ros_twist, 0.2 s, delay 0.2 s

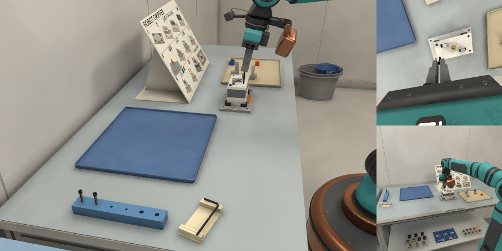R 549 215 139, 17 4 -98, 20 -98 -1, 6. Camera 254 1189 495, 39 -78 -48, -90 -44 -2

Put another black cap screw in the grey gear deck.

twist: {linear: {x: 0.002, y: 0.001, z: -0.025}, angular: {x: 0.01, y: -0.03, z: 0.00}}
gripper: {position: 0.000}
